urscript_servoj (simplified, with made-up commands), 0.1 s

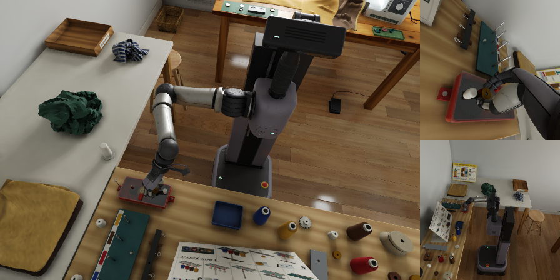R joints 114 97 73 118 -120 -77 58, 434 -405 832, -1 0 -100, 82 -57 -1, 22, tips 14 23 104, 20 57 105, 5 58 105, -8 34 52. Torso joints 610. Base. Camera 761 -202 1728, -55 -3 -83, -14 99 6
servoj([1.9879, 1.6870, 1.2739, 2.0571, -2.0901, -1.3432, 1.0058])
rq_move(186)
set_thumb([0.014, 0.023, 0.104])
set_index([0.020, 0.057, 0.105])
set_middle([0.005, 0.058, 0.105])
set_ring([-0.008, 0.034, 0.052])
set_torso([0.610])
set_base([0.000, 0.000, 0.0000])

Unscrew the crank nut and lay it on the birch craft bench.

servoj([1.9786, 1.5580, 1.2493, 2.0378, -2.1695, -1.5791, 1.4546])
rq_move(190)
set_thumb([0.012, 0.021, 0.105])
set_index([0.020, 0.058, 0.106])
set_middle([0.005, 0.054, 0.106])
set_ring([-0.008, 0.034, 0.055])
set_base([0.000, 0.000, -0.0001])
